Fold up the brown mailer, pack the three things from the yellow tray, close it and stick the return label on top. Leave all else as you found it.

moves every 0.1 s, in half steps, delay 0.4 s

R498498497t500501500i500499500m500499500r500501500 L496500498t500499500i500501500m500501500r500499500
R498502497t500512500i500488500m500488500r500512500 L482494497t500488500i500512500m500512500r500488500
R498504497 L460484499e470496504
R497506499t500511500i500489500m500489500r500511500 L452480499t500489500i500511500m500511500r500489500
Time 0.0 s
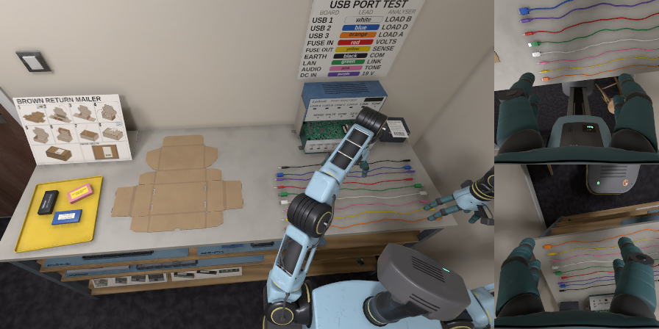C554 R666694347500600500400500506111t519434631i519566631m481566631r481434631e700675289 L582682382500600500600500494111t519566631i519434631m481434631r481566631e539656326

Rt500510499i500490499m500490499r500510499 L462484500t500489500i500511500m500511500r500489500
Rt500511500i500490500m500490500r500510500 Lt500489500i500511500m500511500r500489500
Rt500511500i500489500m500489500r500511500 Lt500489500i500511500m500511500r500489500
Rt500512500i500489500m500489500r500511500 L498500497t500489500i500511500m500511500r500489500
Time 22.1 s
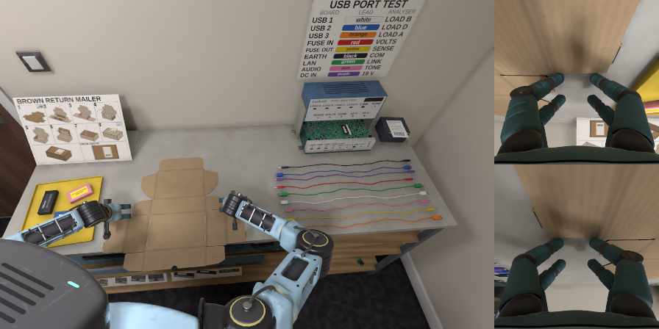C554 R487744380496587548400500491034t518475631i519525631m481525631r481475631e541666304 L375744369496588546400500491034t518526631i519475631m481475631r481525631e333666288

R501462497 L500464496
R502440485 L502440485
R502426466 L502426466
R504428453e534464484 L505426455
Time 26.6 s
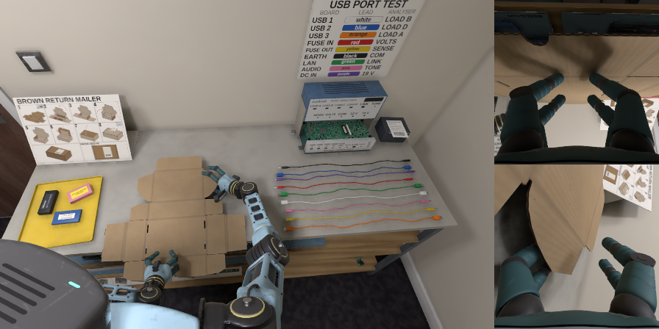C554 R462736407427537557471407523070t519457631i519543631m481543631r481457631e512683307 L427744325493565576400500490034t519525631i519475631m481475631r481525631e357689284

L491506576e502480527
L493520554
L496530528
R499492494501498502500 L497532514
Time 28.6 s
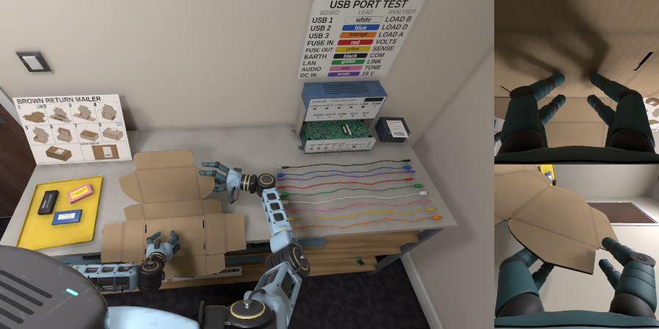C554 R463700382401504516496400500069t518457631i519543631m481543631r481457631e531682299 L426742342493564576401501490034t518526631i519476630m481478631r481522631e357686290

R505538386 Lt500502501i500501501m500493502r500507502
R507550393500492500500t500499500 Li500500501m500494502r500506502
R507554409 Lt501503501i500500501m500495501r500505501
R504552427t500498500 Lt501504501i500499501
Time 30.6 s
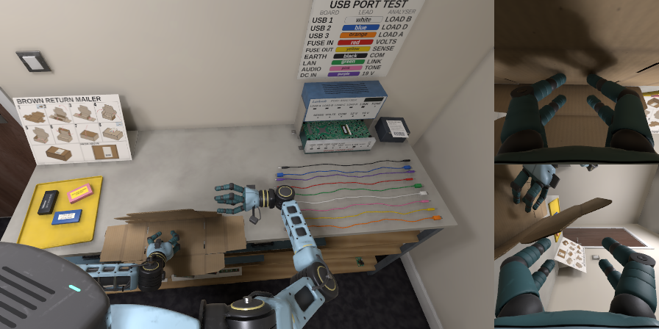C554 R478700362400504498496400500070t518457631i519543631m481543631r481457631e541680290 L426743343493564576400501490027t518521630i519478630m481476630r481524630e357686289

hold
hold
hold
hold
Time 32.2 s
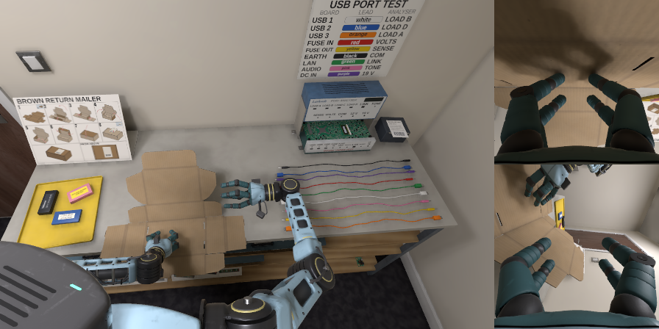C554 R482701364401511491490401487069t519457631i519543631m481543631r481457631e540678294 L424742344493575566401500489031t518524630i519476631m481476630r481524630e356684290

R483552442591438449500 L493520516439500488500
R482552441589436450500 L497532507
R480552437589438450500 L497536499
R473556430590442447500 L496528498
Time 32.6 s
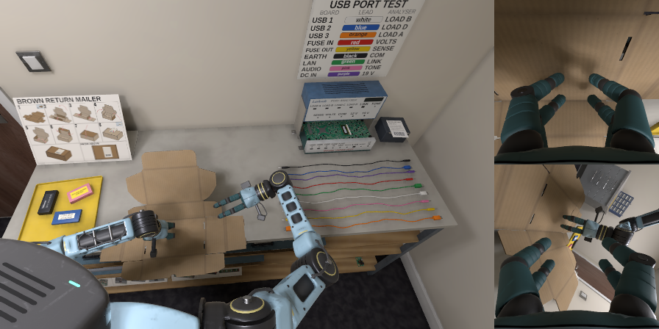C554 R479710356414544474479423439069t519457631i519543631m481543631r481457631e542675296 L421742349496598520401498489033t518524630i519475631m481475631r481525631e357678298

R464558419589448443500
R445564400587464439500 Li500499500m500499500
R426566383585482436500 Lt501501501
R409564371585498440500
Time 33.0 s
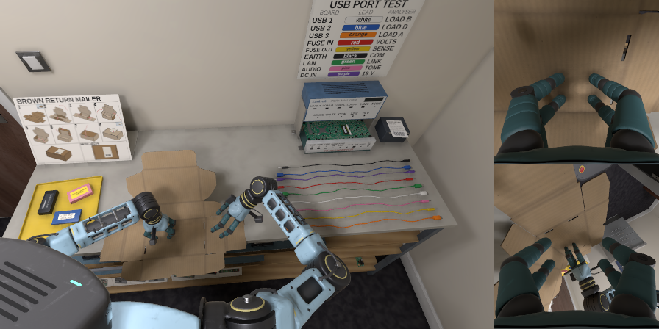C554 R478720347440577480490468406069t519457631i519543631m481543631r481457631e547672292 L420746350500600500401500490032t518524630i519476631m481475631r481525631e363677301

R403562372588510448500
R418570398594516466500 Li500499501
R438580430596514484500
R459566476578508497500 Lt501502501i500499501
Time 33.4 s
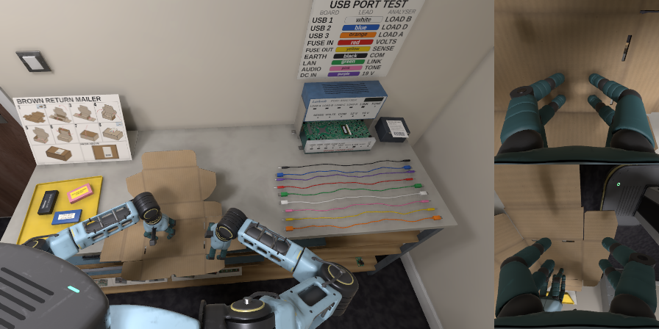C554 R469733328477596517508520402069t519457631i519543631m481543631r481457631e549675285 L420746350500600500401500490032t518524631i519475631m481475631r481525631e363677301

R473540514 Li500499501
R485494537512500500500 Lt500503501
R492458547482500497500
R495434557449500494500
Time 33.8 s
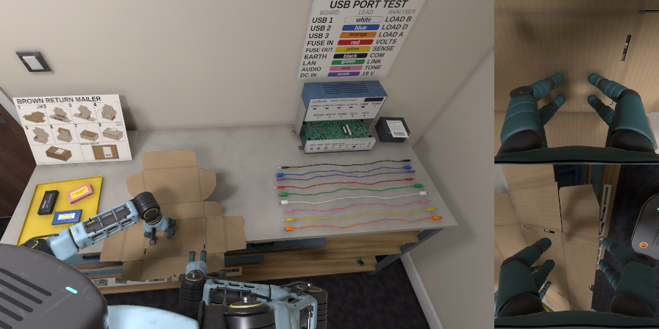C554 R458745317494578562507562422069t519457631i519543631m481543631r481457631e536690276 L420746350500600500401500490032t519524631i519475631m481475631r481525631e363677301

R494426570424500491500 Lm500499501
R491436588411500489500 Lt500504501
R485450601408498491500i500494501m500494501 Li500498501r500499501
R482470608419500494500i500493501m500492501
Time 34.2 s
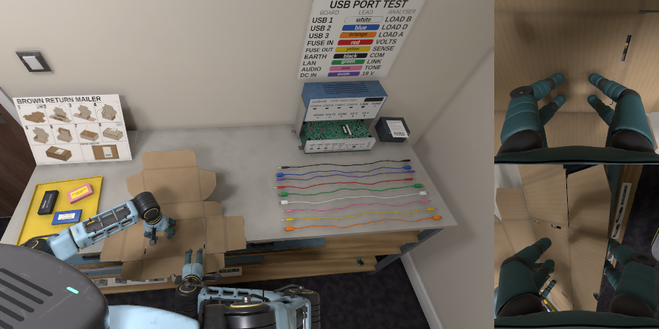C554 R456742322495579561508561421072t519457631i519546631m481546631r481457631e534691279 L420746350500600500401500489032t519524631i519475631m481475631r481525631e363677301

R480490609435500498500i500492501m500491501 Lt501504502
R484510599460500499500m500491501
R486520584i500493500m500491500 Lt501505502
R492518556i500493500m500491500
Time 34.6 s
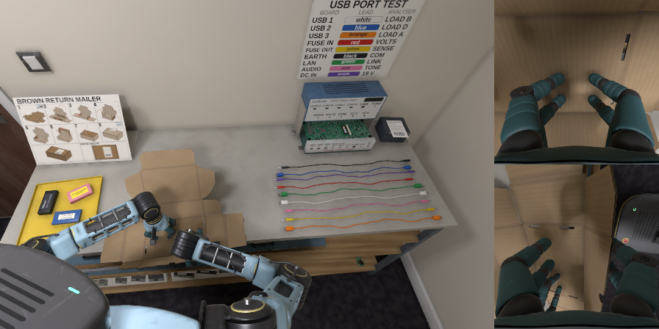C554 R456735334499597523510523403074t519457631i519547631m481548631r481457631e528689291 L420746350500600500401500489032t518524631i519475631m481475631r481526631e363677301

R495508526m500491500 Lm500498500
R501494490i500494500 Lt500506501
R504484460503502501500i500494500m500492500
R508486429514502501500 Lr500499500
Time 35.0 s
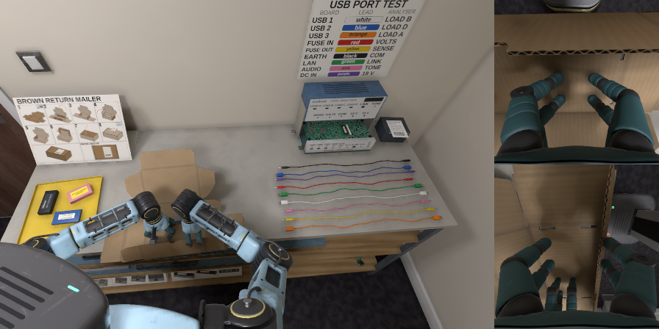C554 R454736348500600500511500401071t519457631i519544631m481545631r481457631e516685303 L420746350500600500401500489032t519524631i519475631m481475631r481525631e363677301

R509496412527500502500i500497500 Lt500507501
R509506408535500504500i500499500m500497500
R508512418535500504500i500503500m500499500
R505510443525500503500i500505500m500501500 Li500498501
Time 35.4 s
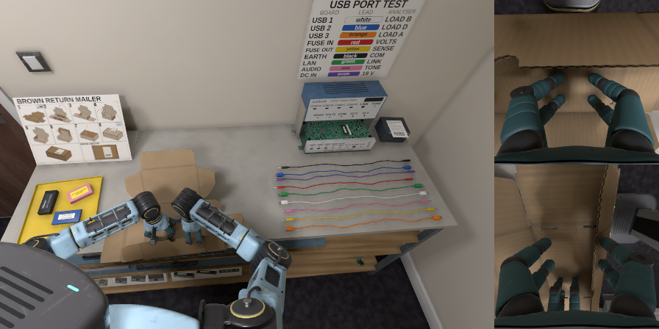C554 R454735347500600501510501401066t519457631i519540631m481540631r481457631e516685304 L420746350500600500401500489032t519524631i519475631m481475631r481525631e363677301

R502506468m500504500 Lt500507501
R499502487506500501500m500505500
R497500495 Lm500499501r500498500
hold
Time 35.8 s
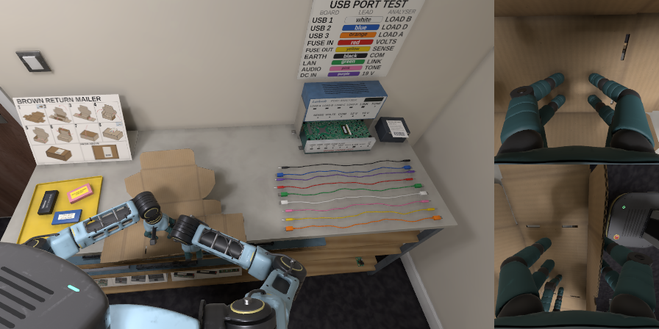C554 R455736333498598521510521403066t519457631i519540631m481538631r481457631e527688294 L420746350500600500401500489033t519524631i519475631m481475631r481526631e363677301

hold
R526508505491498508500m500501500
R558516511481498519500e564478470
R599528516469496531500 L496520493498502501500
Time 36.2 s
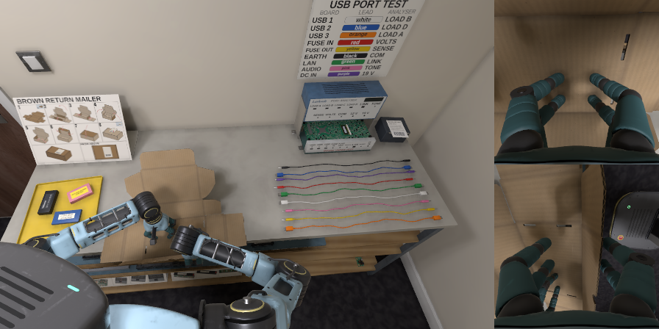C554 R455736331498597523510524403069t519457631i519543631m481542631r481457631e528688293 L420746350500600500401500489034t519526631i519475631m481475631r481526631e363677301

R621530524463496539500
R617524538464496541500 Lt500506502r500497501
R595512552470496539500
R549496568482498535500 Li500497501
R506484578490500530500 Lt500504501
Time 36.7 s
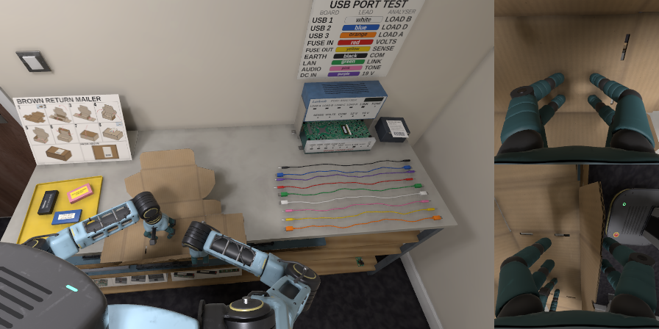C554 R464739333487598513509514401069t519457631i519543631m481543631r481457631e540683287 L420746350500600500401500489034t519526631i519475631m481475631r481526631e363677301

R462478575496500524500
R434478561498500515500
R414484536501500509500 Lr500496500
R405490509m500498500
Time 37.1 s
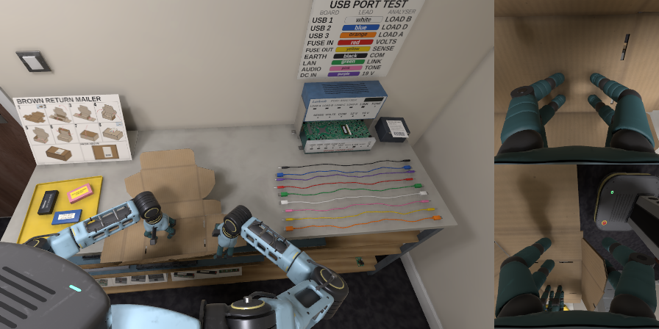C554 R478741339469595497510501401069t519457631i519543631m481543631r481457631e547677285 L421746350500600500401500489034t519526632i519475631m481475631r481526632e363676301

R410500487
R424506472m500497500 Lm500499500r500496499
R449508475 Lt500503501i500497501
R476506484500502500500
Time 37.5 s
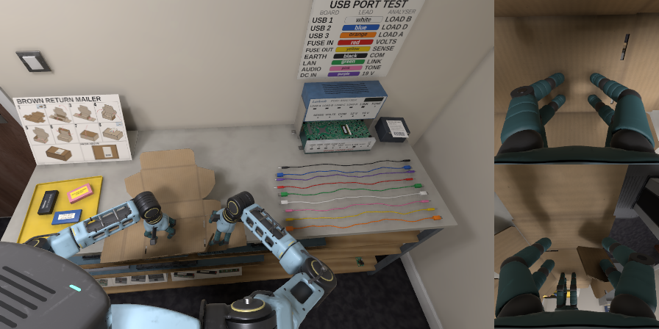C554 R471738349459591495511499401069t519457631i519543631m481545631r481457631e540680292 L421746350500600500401500489034t519526631i519475631m481475631r481526632e363676301

R514502501500504500500 Li500497501
R549502515500508500500m500501500 Lt500503501
R588502528500514500500 Lr500501501
R615502538500518500500m500502500 Lr500502501
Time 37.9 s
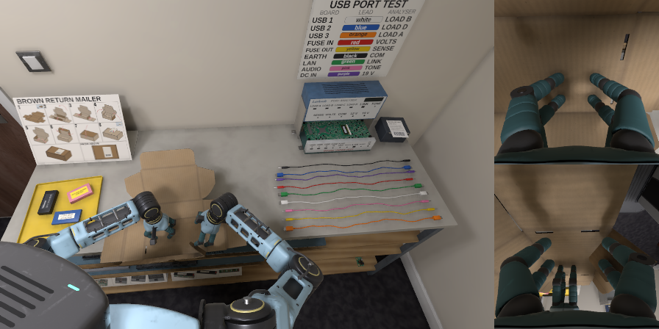C554 R457738346458591496510500401069t519457631i519543631m481541631r481457631e533684294 L420746350500600500401500490034t519526631i519475631m481475631r481524631e364676301

R636502546500520500500 Lr500503501
R637502552501522497500
R606506573499522484500 Lr500504501
R561510592497522472500
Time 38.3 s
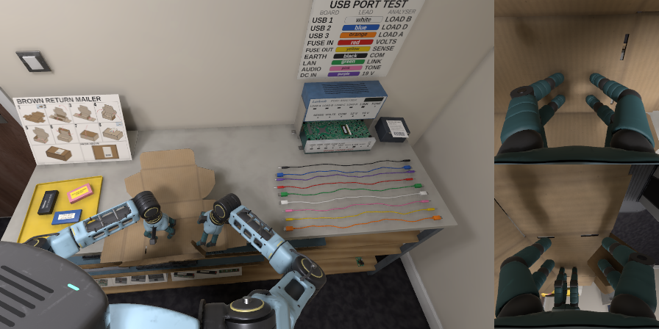C554 R465739349458591498505500400069t519457631i519543631m481541631r481457631e539681291 L420746350500600499401500490034t519526631i519475631m481475631r481522631e364676301

R517510597497518464500 Lt500502500r500505500
R489508585498514466500 L494520494i500496501m500499501
R464506553499510479500 Lr500505500
R446504524501506494500 Lt500501501r500505501
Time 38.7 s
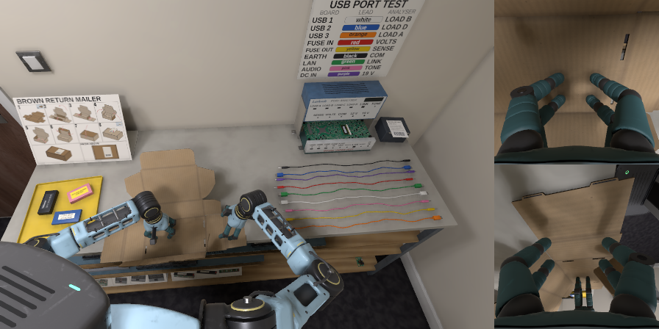C554 R484739356459591502495500400069t519457631i519543631m481543631r481457631e544677290 L421746350500600499401500490034t519526631i519475631m481475631r481523631e364676301

R432506500503502505500
R428504486505498511500 Lt500501501
R446492465502492515500 Lt500501501
R468478447502486518500
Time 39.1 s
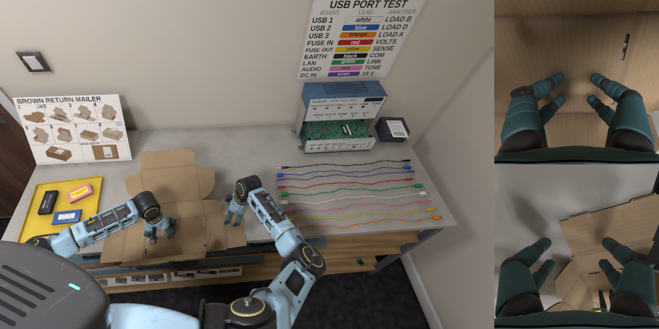C554 R486741370474597503486499401069t519457631i519543631m481543631r481457631e534677300 L421746350501600499401500490034t519526631i519475631m481475631r481525630e363677301

R481468432501476521500 Lt500500501
R478468426502470522500 Li500496501r500503501
R459474434500468519500
R439482446500470512500r500502500
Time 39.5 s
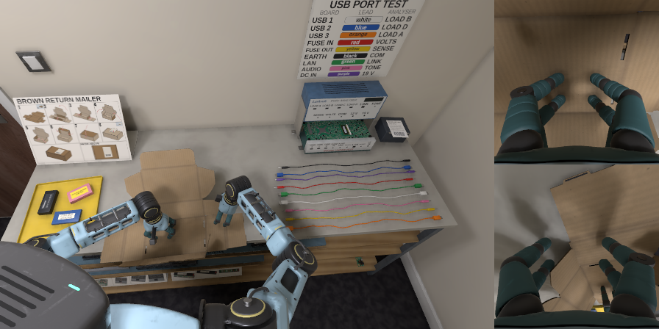C554 R476742369471595504487500401069t519457631i519543631m481543631r481456631e531680301 L421746350500600500401500490034t519526631i519475631m481475631r481526631e363677301

R422494465499478506500 Lr500502501
R414506482m500505500
R420518500m500510500
R432522511m500512500r500502500 Lt500500501r500502501
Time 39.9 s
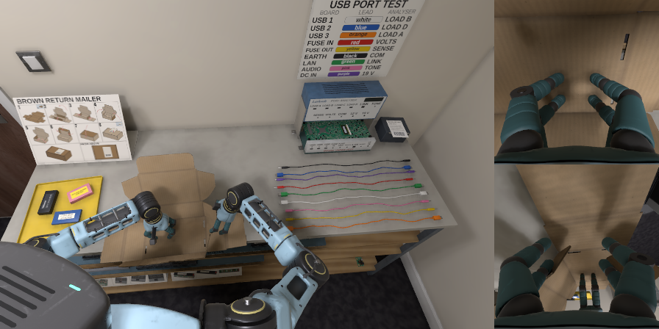C554 R472737358460592501500501400069t519457631i519543631m481543631r481456631e537680295 L421746350500600500401500490034t519526631i519475631m481475631r481526631e363677301

R456518516m500509500 Lr500502501
R476506510m500506500
R497476507m500502500 Lm500500501r500502501
R514448501499506498500m500498500
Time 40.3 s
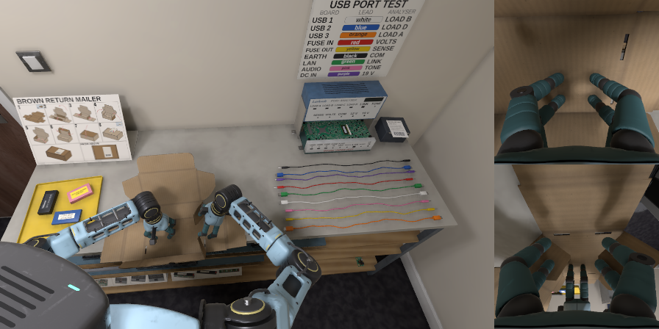C554 R459737354458591496510500400069t519457631i519543631m481541631r481457631e530683299 L420746350500600500400500490034t519525631i519475631m481475631r481526631e363676301

R542434488493532493500m500496500r500499500
R564438475489564486500 Lt501500500i500497501
R585452462482592478500 Lt501500500m500501501
R592464455480608475500r500499500 Lt500500499
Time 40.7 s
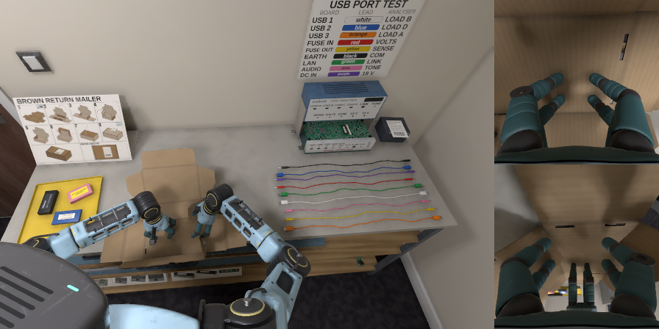C554 R455738356458591496510500400069t519457631i519543631m481547631r481459631e527683300 L420746350500600500400500490034t519525631i519474631m481474631r481525631e363676301

R596474453477614474500r500499500e557488448 Lt500499500
R595478451477616474500e548490452 Lr500501500
R596480453477616474500 Lt500500501
R596482453479616473500 Lt499500500
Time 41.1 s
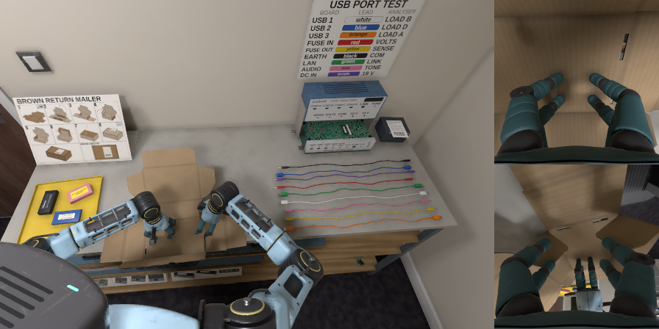C554 R465727352465594504476495403069t519457631i519543631m481544631r481458631e539679294 L420746350500600500400500490034t519525631i519474631m481475631r481525631e363677301

R598488449479614473500
R596494446483604475500 Li500497500m500501500
R573498458487574482500
R541500475493542488500 Lr500500501
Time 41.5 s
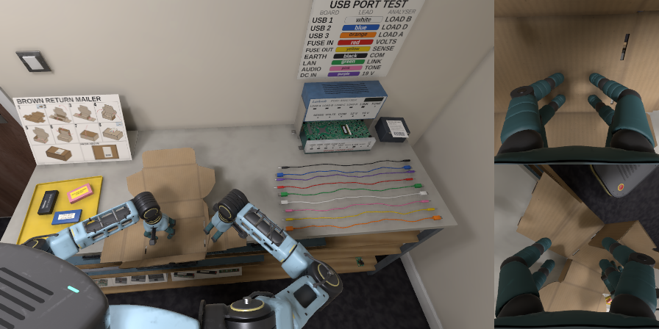C554 R481724345482598509423492437069t519457631i519543631m481543631r481457631e546677287 L420746350501600500400501490034t519525631i519475631m481475631r481526631e363677301

Lt500500501
hold
Li500498501
Lr500500501
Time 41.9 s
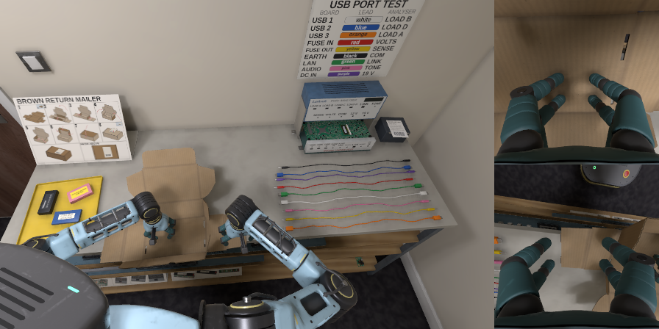C554 R494723337497600506402498482069t519457631i519543631m481543631r481457631e550675282 L420746350501600500400501490034t518525631i519475631m481475631r481526631e363677301

R514514484501502502500
R542536458506502501500 Lt500501500
R558564438515502502500 Lr500499500
R559586436532502502500
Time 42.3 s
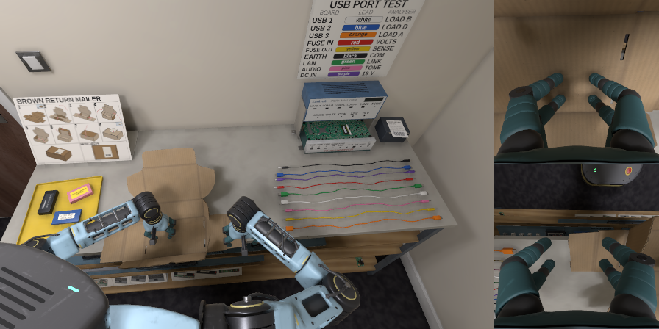C554 R496723336500600505401500489069t519457631i519543631m481543631r481457631e551674281 L420746350500600500400500490034t518525631i519474631m481475631r481526631e363677301

R540602447547500504500 Li500499500
R520610464562500506500 Li500499501
R505608481578498508500
R495600496592498512500e475552391 Lt501501501
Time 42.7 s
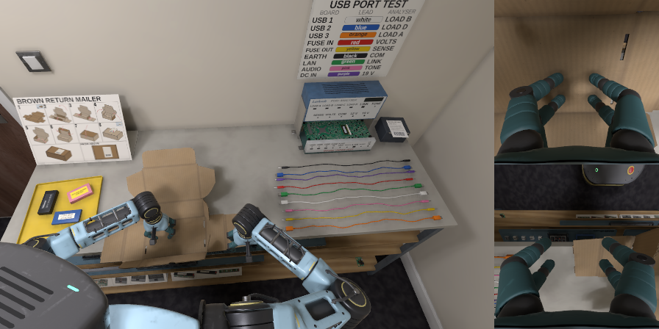C554 R501727332499600508400500490069t519457631i519543631m481543631r481457631e556670275 L420746350500600500400500490034t518525631i519474631m481475631r481526631e363677301

R493588507589496511500e449582374 Lr500498501
R491578515571496508500 Li500500501
R490564522549496503500
R489548535529498501500
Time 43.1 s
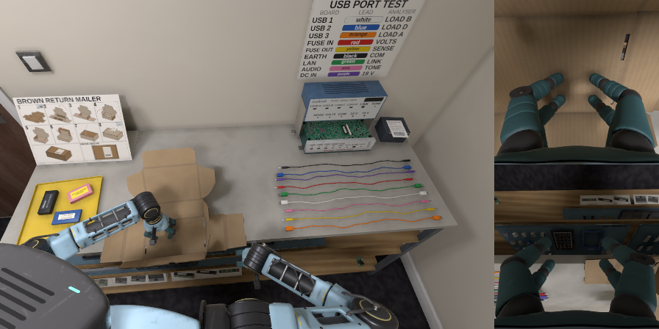C554 R507746326498590543400501492069t519457631i519543631m481543631r481457631e562664259 L421746350500600500400500490034t518525631i519474631m481475631r481526631e363677301

R490518541515496505500 Lr500498500
R491478543504492507500 Lt500501500
R491442536497486514500 Lr500497500
R490416525491478520500
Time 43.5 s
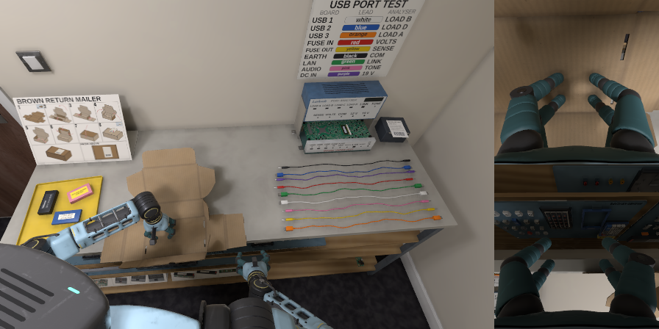C554 R506758330493568573401500490069t519457631i519543631m481543631r481457631e552677245 L421746350500600500400500490034t519525631i519474631m481475631r481526631e363676301

R481404519488472526500
R466402514486468530500
R451406511486466530500 Li500501500
R437414508486466530500
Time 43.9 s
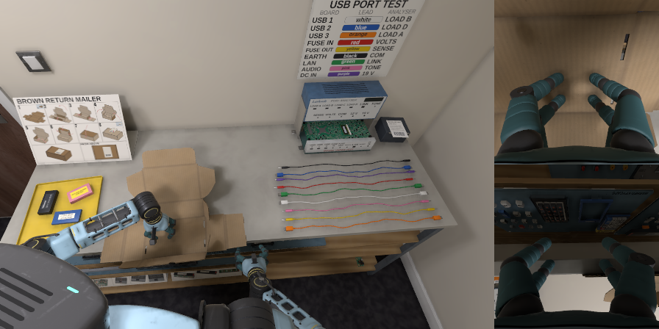C554 R505754336486566574401496485069t519457631i519543631m481543631r481457631e556673250 L421746350500600500400500490034t519525631i519474631m481475631r481526631e363676301

R426424506485470528500 Lr500496500
R416434500483474527500
R410446499480480521500
R408458495477484516500
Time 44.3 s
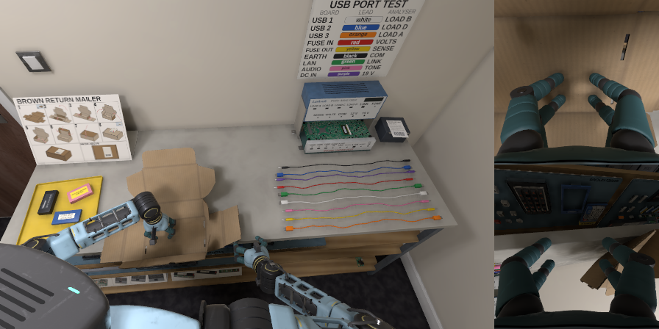C554 R499739338464567565407479469069t519457631i519543631m481543631r481457631e564656261 L421746350500600500400500490034t519525631i519475631m481475631r481526631e363676301

R406470492474488511500
R406484488474490507500m500502501 Lr500495500
R407492487475492506500m500503501
R413500485477494505500
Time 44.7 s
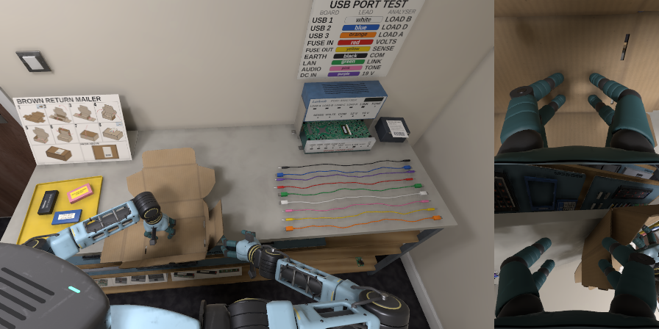C554 R486730338447566553416464460069t519457631i519543631m481542631r481457631e565652269 L421746350500600500400500490034t519525631i519474631m481475631r481526631e363676301

R432502488482496504500m500504500
R456502494
R479486501487502490500m500505499
R495460508476508468500 Lt499501501i500502501
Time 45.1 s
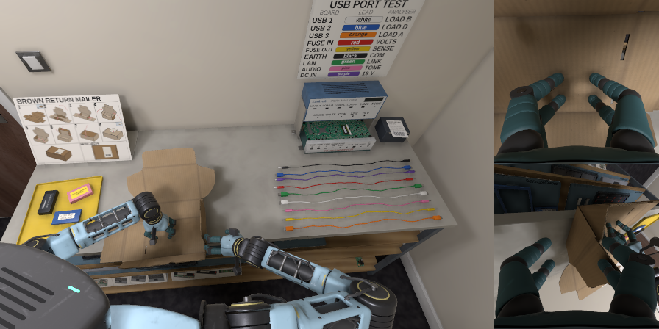C554 R472727336442570541419455462069t519457631i519543631m481541632r481457631e561660275 L421746350500600500400500490034t519525631i519474631m481475631r481526631e363676301

R504430514462514446500 Lm500500499r500494500
R510406517448518426500 Li500502500
R509398515444510417500m500503500 Li500502500r500494499
R504404510445490419500m500502500 Lm500500501
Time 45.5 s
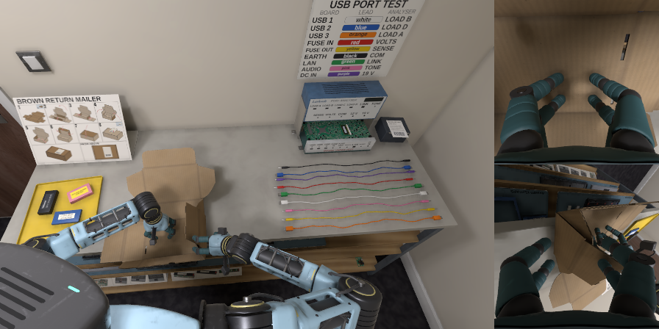C554 R465727335441572535420452464069t519457631i519543631m481541632r481457631e559664277 L421746350500600500400500490034t519525631i519474631m481475631r481526631e363676301

R492430498453460435500e391488633
R478468488465426463500m500501500e422480590
R469504479472404489500m500498500 Li500503500r500497500
R464526475476390507500 Lt500501500r500501500
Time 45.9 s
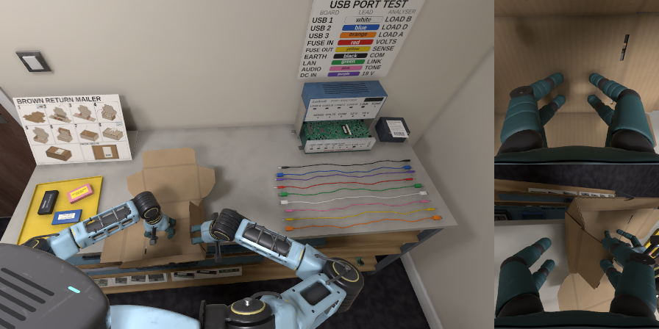C554 R467716337470594519406474481069t519457631i519543631m481545631r481457631e550668291 L420746350500600500401500490034t518525631i519474631m481475630r481525631e363676301

R460536473476388515500 Lm500499500r500504500
R457536472478386518500 Lt500501500
R455538473478386518500m500499500 Lr500505501
R455542473478386518500 Lm500498501
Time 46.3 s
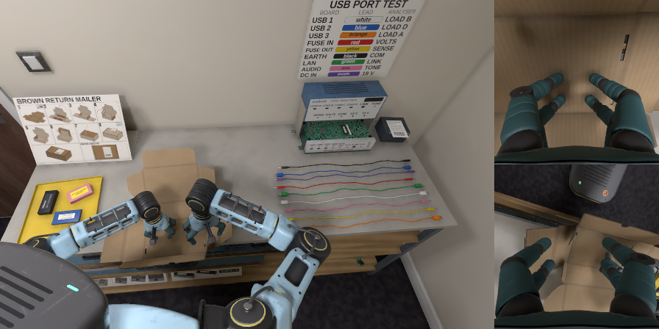C554 R466708335495600493411492455069t519457631i519543631m481546631r481457631e536667307 L420746350500600499401500490034t518525631i519474631m481475631r481521631e364677301

R459556476480398517500 Lr500505501
R468578482485418514500 Lt500500501
R478598490489444509500 Lm500497501r500506501
R488610500
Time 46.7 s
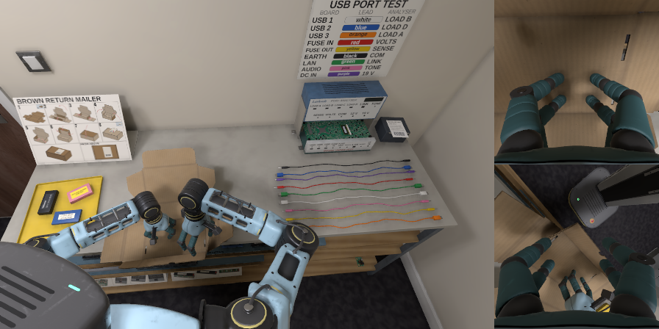C554 R459714330496597477455477413069t519457631i519543631m481544631r481457631e530669311 L421746350500600499401500490034t518526631i519475631m481476630r481522630e364677301

R494600513499486503500 Lr500505501
R494578529 Lm500497501
R494552544 Lr500504501
R494534551 Lr500504502
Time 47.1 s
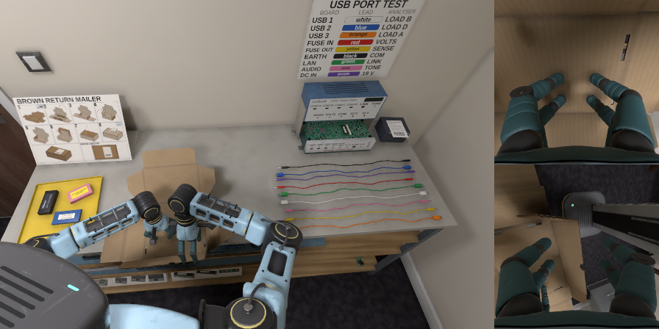C554 R454727327503594466506466406069t519457631i519543631m481544631r481457631e520673313 L421746350500600499401500490034t518525631i519475631m481476631r481524630e363677301

R495528545
R496528531m500498500 Li500503501m500496502
R498526515i500498500m500497500
R499518506
